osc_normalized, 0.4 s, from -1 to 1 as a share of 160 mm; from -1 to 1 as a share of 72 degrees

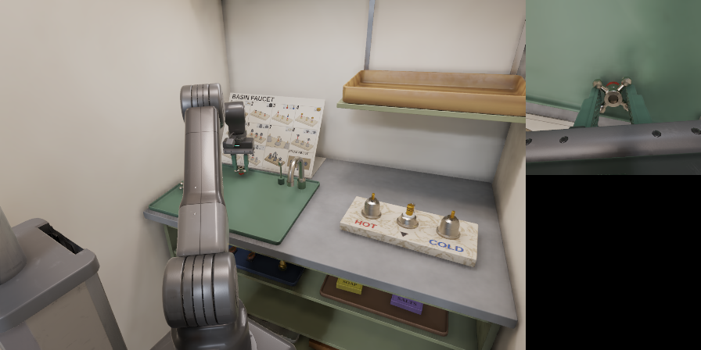R 652 406 40, 0 0 -100, -47 88 0, 31. Camera -201 -345 609, 70 53 -47, 58 -81 -6

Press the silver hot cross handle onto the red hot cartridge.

[-0.156, -0.334, 0.351, 0.000, 0.003, 0.029, 0.64]
